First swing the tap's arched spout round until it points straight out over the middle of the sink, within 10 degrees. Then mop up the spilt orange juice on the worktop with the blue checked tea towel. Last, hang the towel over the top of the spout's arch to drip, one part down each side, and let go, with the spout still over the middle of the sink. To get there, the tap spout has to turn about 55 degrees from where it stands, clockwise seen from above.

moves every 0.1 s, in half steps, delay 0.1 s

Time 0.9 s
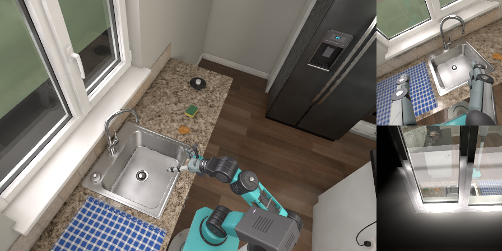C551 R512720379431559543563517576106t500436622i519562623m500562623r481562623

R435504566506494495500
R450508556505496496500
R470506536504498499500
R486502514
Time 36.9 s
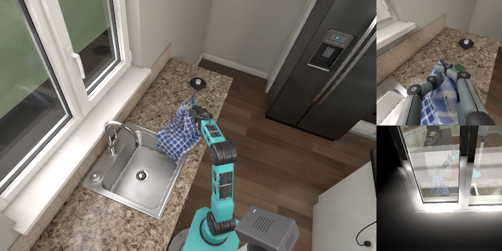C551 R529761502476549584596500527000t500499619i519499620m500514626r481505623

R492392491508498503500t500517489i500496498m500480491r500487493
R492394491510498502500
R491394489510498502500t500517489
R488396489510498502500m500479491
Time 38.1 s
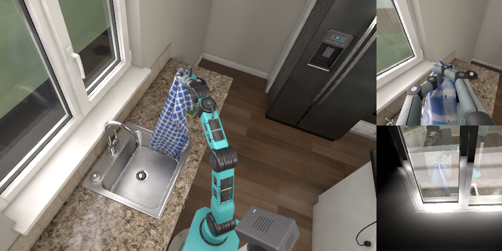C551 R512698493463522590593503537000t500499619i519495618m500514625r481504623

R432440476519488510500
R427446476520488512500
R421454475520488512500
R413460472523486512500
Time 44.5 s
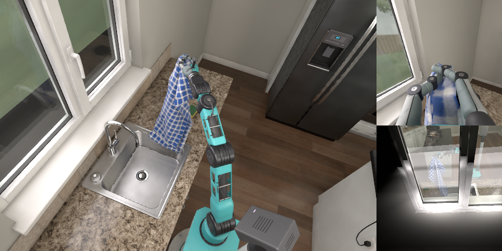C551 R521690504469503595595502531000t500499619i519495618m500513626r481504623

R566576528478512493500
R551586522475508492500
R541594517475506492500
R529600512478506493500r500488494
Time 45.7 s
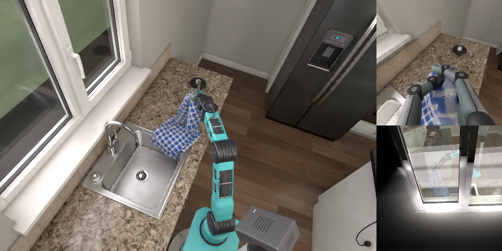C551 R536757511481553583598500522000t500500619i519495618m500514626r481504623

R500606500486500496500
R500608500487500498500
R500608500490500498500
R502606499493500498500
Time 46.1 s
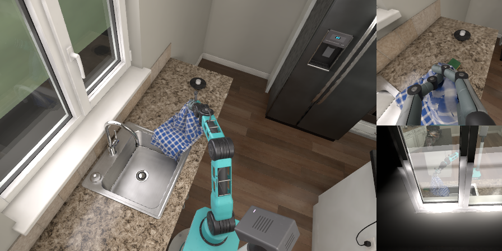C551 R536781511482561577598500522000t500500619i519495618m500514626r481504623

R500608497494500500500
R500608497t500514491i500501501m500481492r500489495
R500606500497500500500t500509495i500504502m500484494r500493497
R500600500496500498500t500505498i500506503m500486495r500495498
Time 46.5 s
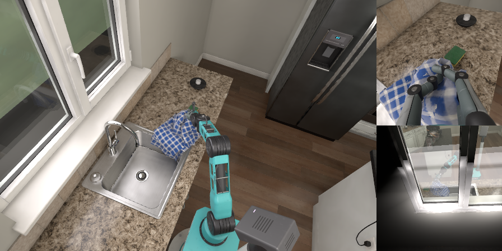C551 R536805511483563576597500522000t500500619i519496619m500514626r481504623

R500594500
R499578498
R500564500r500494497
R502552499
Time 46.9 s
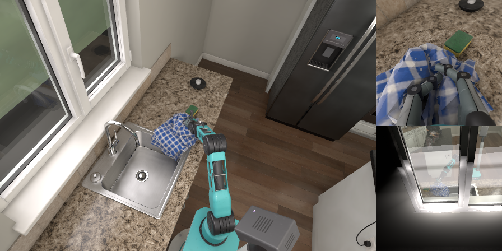C551 R536823511483564575597500522000t500499619i519500621m500514626r481505623

R502546499
R500526500
Rt500508496i500499499m500485494r500493497
Rt500510494i500497499m500484493r500492496
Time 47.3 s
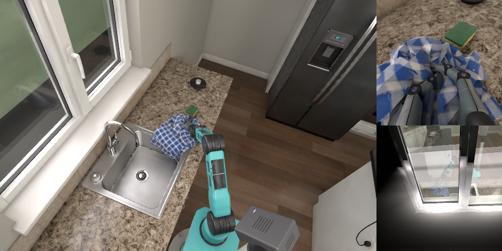C551 R536828511483564575597500522000t500499619i519500621m500514626r481505623

Rt500512493m500482493r500490496
Rt500514491i500496498m500481492r500489495
Rt500516490i500496498m500480491r500488494
R489506499t500517489i500496498m500479491r500488494
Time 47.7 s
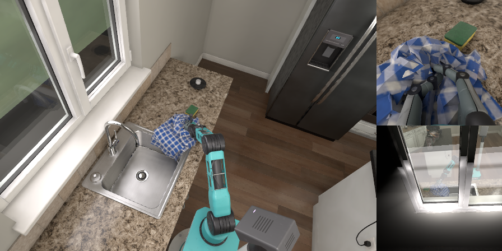C551 R536828511483564575597500522000t500500619i519496619m500514626r481504623

R465508499
R447510490
R450508472
R468508453
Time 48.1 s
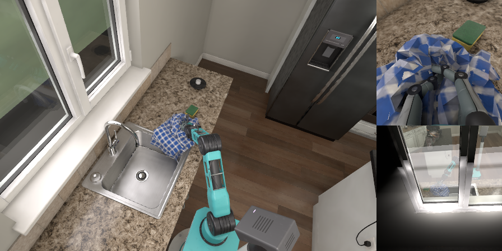C551 R528829508483564575597500522000t500500619i519494618m500514626r481504623

R493506446
R518504448
R542504459
R556504479
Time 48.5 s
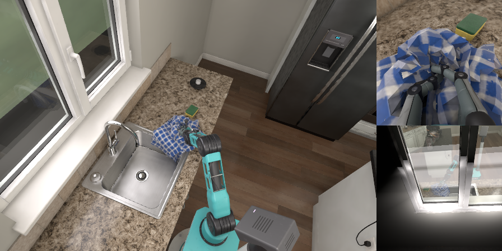C551 R530830498483564575597500523000t500500619i519494618m500514626r481504623

R559504505r500488494
R552504527
R532504547
R507504554
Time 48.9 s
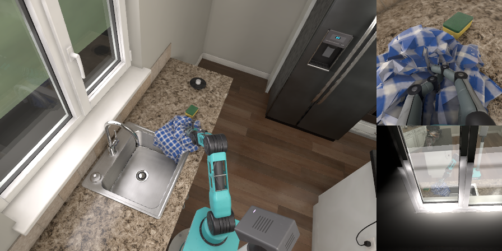C551 R540830502483564575597500523000t500500619i519494618m500514626r481504623

R479502552
R458504541
R444504521
R441504498
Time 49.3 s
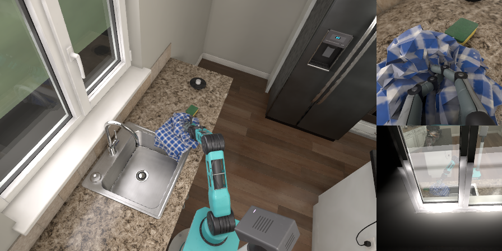C551 R533830511483564575597500522000t500500619i519494618m500514626r481504623

R448504473
R467506455
R492506444
R520504446
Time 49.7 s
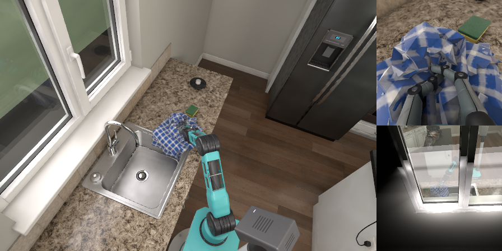C551 R526831502483564575597500522000t500500619i519494618m500514626r481504623

R542504459
R554502480
R558500506
R550502528
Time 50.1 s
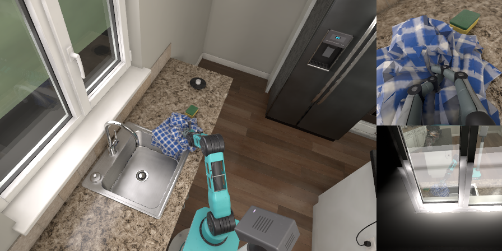C551 R537831498483564575597500523000t500500619i519494618m500514626r481504623

R529502546
R504502554
R478502551t500513492i500502501m500481492r500490495
R467502539t500508496i500505503m500484494r500492497
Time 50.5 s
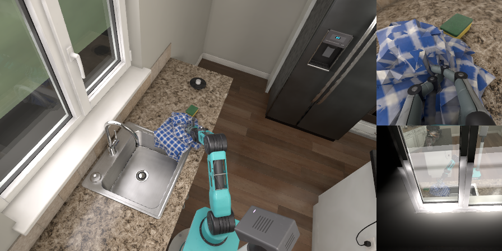C551 R539831508483564575597500523000t500500619i519494618m500514626r481504623

R479502518t500510494i500503502m500482493r500491496
Rt500513492i500501500m500481492r500490495
R498502501t500515490i500498498m500480491r500488494
Rt500517489i500497498m500478491r500487494
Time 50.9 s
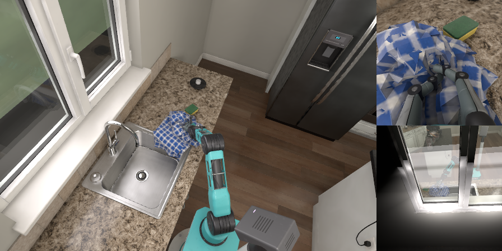C551 R536831511483564575597500522000t500500619i519496619m500514626r481504623

hold
hold
hold
hold
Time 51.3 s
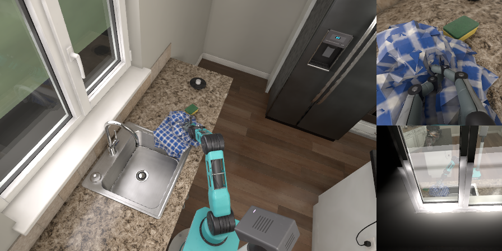C551 R536831511483564575597500522000t500500619i519494618m500514626r481504623

Rr500487493
hold
hold
hold
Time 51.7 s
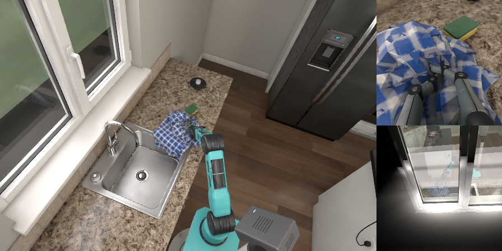C551 R536831511483564575597500523000t500500619i519494618m500514626r481504623

hold
R498494501
R498488501
R498480501501500502500
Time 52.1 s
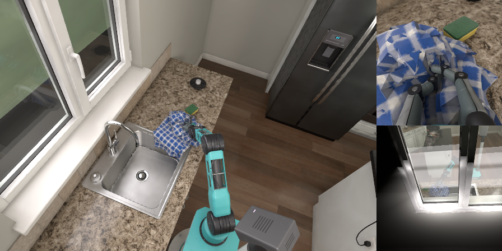C551 R536830511483564575597500523000t500500619i519494618m500514626r481504623

R499472498t500514491i500501501m500480492r500489495
R497462497503500500500t500509495i500504502m500483493r500492496
R497456497506500500500t500505497i500506503m500485494r500494497
R498448494
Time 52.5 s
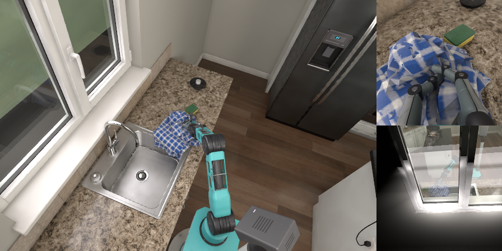C551 R535822510482562576597500523000t500500619i519497619m500514626r481504623

R498442494504500502500t500506497
R495434494507498502500
R495426494507498502500
R495416494507498502500m500486495
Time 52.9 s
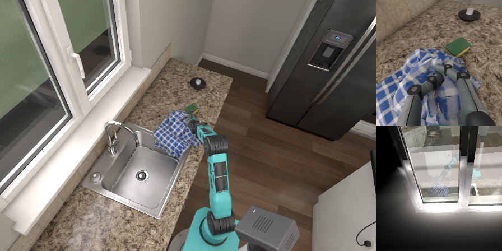C551 R534807509481558579597500523000t500499619i519500621m500514626r481504623

R494410492507498502500
R494404492507500502500
R492396491508500501500
R492392491510498502500
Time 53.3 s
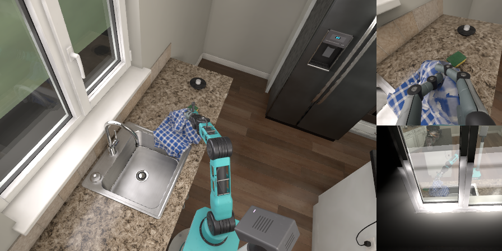C551 R533786507480553582597500524000t500499619i519500621m500513626r481504623

R495392491510498502500t500508496i500499500m500485494r500493497
R495394491508498503500t500511494i500497499m500483493r500491496
R492392491508498503500t500513492i500496498m500482492r500490495
R492392491510498502500t500515491i500496498m500481492r500489495
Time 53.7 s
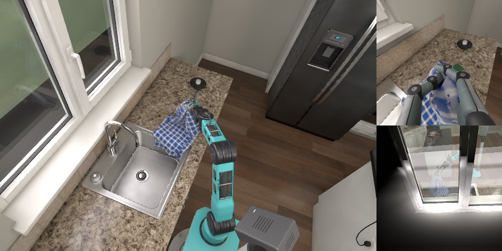C551 R531762505477547585597501526000t500499619i519498620m500514626r481504623

R494390490510498502500t500516490i500496498m500479491r500488494
R492392491510498502500t500517488i500497498
R489392491510498502500t500517489
R488394489510498502500
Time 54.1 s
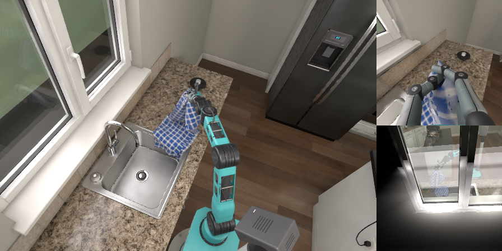C551 R530738502475540588596500527000t500500619i519494618m500514626r481504623

R484396487511498504500
R477402485512496505500
R471406485512494505500
R464412483514494507500
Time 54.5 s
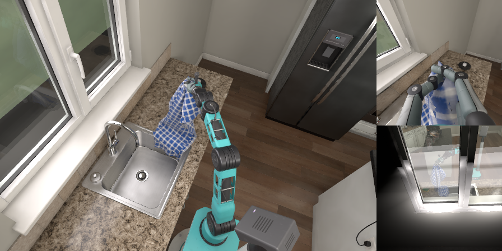C551 R525716499471532590595501530000t500500619i519494617m500514626r481504623

R456416482514494507500
R452422481516492507500
R445430479518490509500r500488494
R438434477518490509500
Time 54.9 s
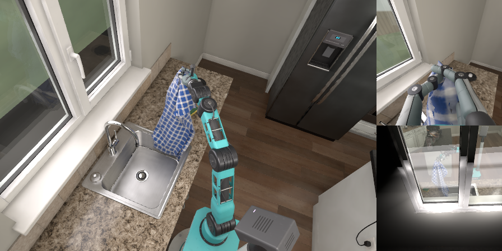C551 R514698495464519591593502536000t500500619i519494617m500514626r481504623

R431440475518488509500
R424448473519486510500
R419454472520486512500
R413460472522486513500
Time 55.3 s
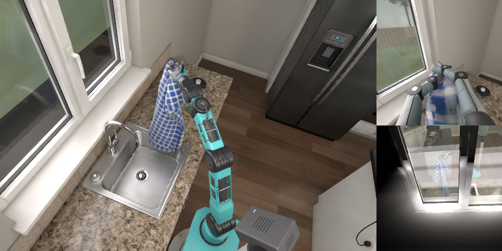C551 R497686489455504589589503545000t500500619i519494617m500514626r481503623

R409464470522484513500
R412472470520484512500
R416476472519486510500
R424478475518486511500
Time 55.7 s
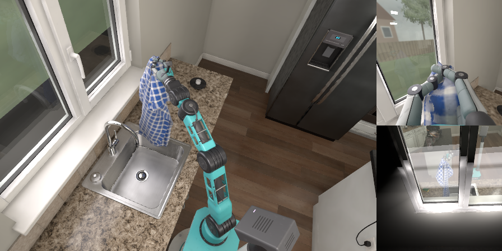C551 R477679482446487583583503555000t500500619i519494617m500514626r481503623

R429482479516488510500
R436484481515490508500
R442486481512490508500
R450488485511490507500
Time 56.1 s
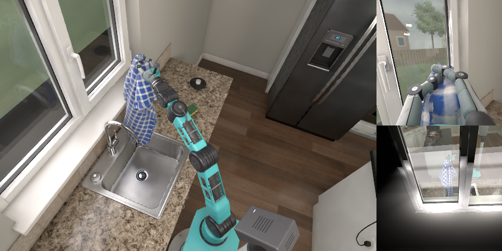C551 R463675478440474576578502562000t500500619i519494617m500514626r481503622

R457490487511492507500
R465492490510494505500
R471492491507494505500
R479494494505496503500
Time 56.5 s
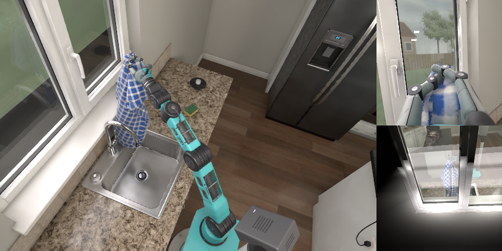C551 R455674475437467571575500566000t500500619i519494617m500514626r481503622

R486494496
hold
R499498498
hold
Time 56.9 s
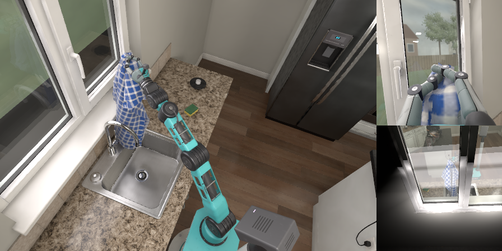C551 R453673475437466570575500567000t500500619i519494617m500514626r481503622

hold
hold
hold
hold
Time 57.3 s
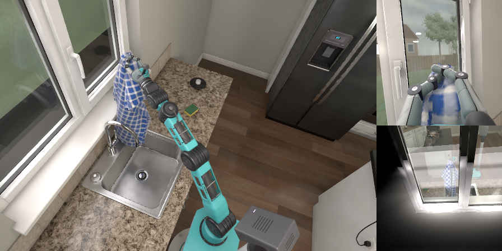C551 R453673475437466570575500567000t500500619i519494617m500514626r481503622

hold
hold
hold
hold
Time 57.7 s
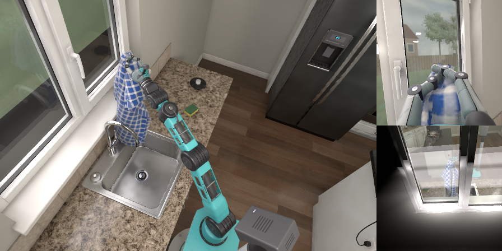C551 R453673475437466570575500567000t500500619i519494617m500514626r481503622

hold
hold
hold
hold
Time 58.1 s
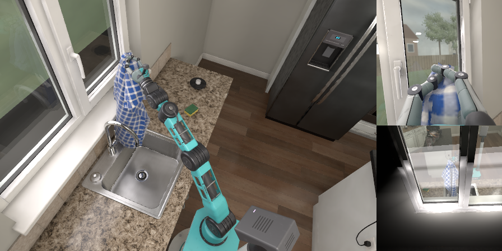C551 R453673475437466570575500567000t500500619i519494617m500514626r481503622

hold
hold
hold
hold
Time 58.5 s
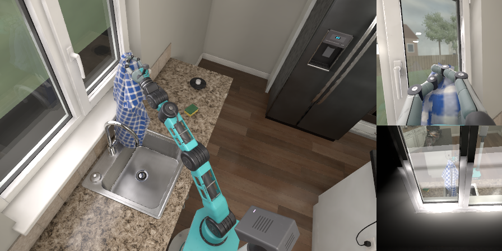C551 R453673475437466570575500567000t500500619i519494617m500514626r481503622

hold
hold
hold
hold
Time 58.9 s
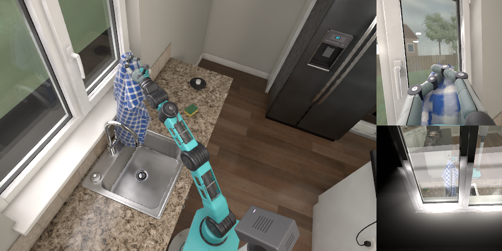C551 R453673475437466570575500567000t500500619i519494617m500514626r481503622

hold
hold
hold
hold
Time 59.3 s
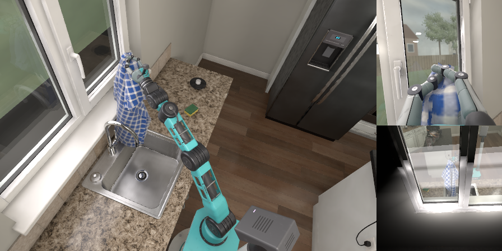C551 R453673475437466570575500567000t500500619i519494617m500514626r481503622

hold
hold
hold
hold
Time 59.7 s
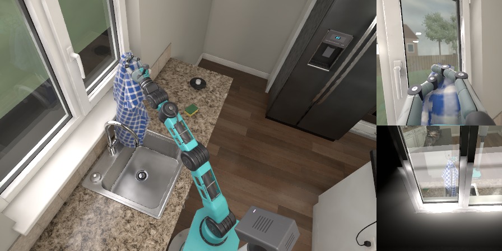C551 R453673475437466570575500567000t500500619i519494617m500514626r481503622

hold
hold
hold
hold
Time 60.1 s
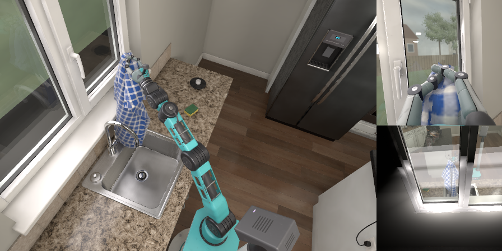C551 R453673475437466570575500567000t500500619i519494617m500514626r481503622

hold
hold
hold
hold
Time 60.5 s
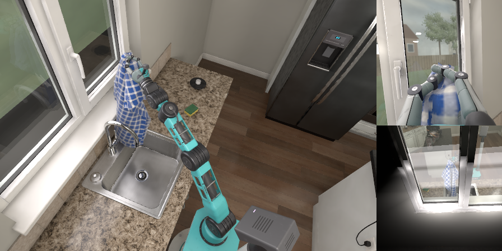C551 R453673475437466570575500567000t500500619i519494617m500514626r481503622

hold
hold
hold
hold
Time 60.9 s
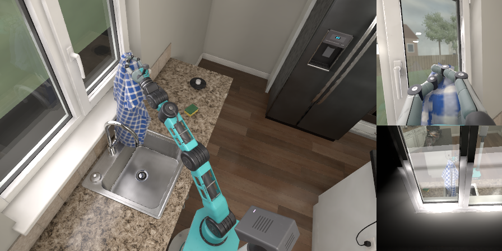C551 R453673475437466570575500567000t500500619i519494617m500514626r481503622

hold
R492498481497496497500
R485496460492492494500
R479492439488490489500
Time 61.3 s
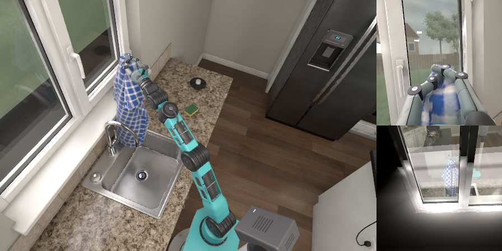C551 R451673470434470569572500569000t500500619i519494617m500514626r481503622

R473496426487488485500
R469496414486486483500
R467500412486486483500
R466504411487486485500
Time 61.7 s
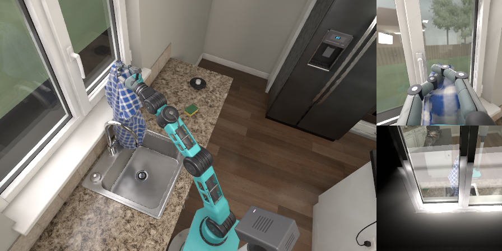C551 R444673452425485565565499576000t500500619i519494617m500514626r481503622

R466508414487484485500
R464510415489484483500
R464514415490484485500
R464520415490484485500
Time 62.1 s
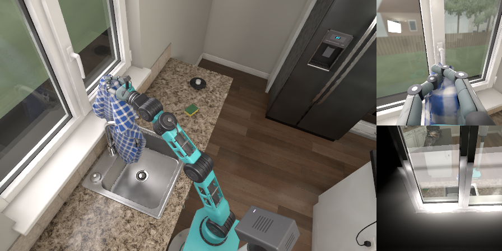C551 R436676433417500556556499583000t500500619i519494617m500514626r481503623

R466526416489484483500
R465534419490486482500
R468540425490486482500
R469548429490486482500
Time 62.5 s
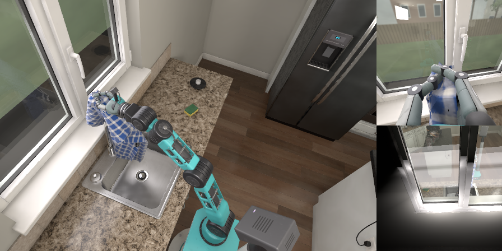C551 R428683415412515546546499589000t500500619i519494617m500514626r481503623

R470556431490486479500
R471562435490488479500
R473568441492488481500
R479574447492490481500
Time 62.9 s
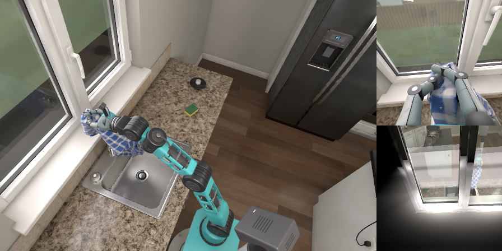C551 R422697401412531536537499593000t500500619i519494617m500514626r481504623

R481578453492492481500
R483582462492492481500
R487586469492494481500
R492590478491496484500
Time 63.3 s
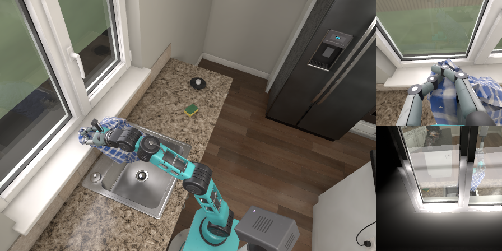C551 R418716392416546529532499595000t500500619i519494617m500514626r481504623

R495592485493496485500
R498594494495500485500
R500596500497504487500
R502594506495506488500
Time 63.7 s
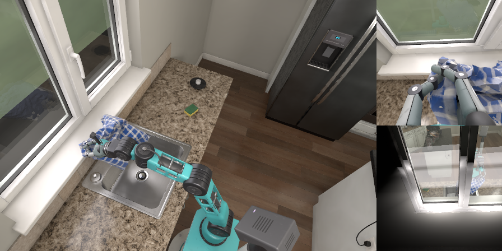C551 R417737390421555527532500595000t500500619i519494617m500514626r481504623

R505592512495508491500
R507592518496512493500
R510590521496514493500t500512493i500503502m500482493r500491496
R511590528496516493500t500509495i500504502m500484493r500493496
